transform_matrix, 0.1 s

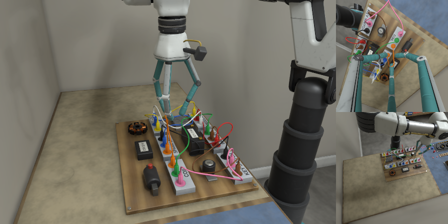R 467 -100 186, -5 -4 -100, 95 -31 -3, 31, tips 0 -22 200, 15 9 200, -22 12 201. Base. Camera 785 384 474, -48 -76 -44, -85 53 0
matrix: 0.306 0.951 -0.046 0.467 0.951 -0.307 -0.037 -0.100 -0.049 -0.032 -0.998 0.186; gripper: 0.031; thumb: 0.000 -0.022 0.200; index: 0.015 0.009 0.200; middle: -0.022 0.012 0.201
base: 0.000 0.000 0.000

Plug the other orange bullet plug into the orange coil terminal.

matrix: 0.307 0.952 0.000 0.479 0.952 -0.307 -0.002 -0.120 -0.002 0.001 -1.000 0.233; gripper: 0.052; thumb: 0.000 -0.035 0.200; index: 0.030 0.017 0.200; middle: -0.031 0.018 0.198
